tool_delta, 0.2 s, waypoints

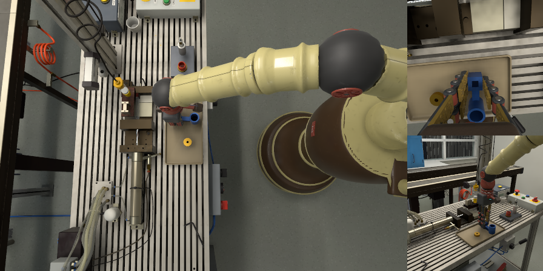R -96 947 216, -1 100 1, 4 -1 100, 28. Camera 985, 0 99 15, 100 0 0

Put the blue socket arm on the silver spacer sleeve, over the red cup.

R500500497500500500473
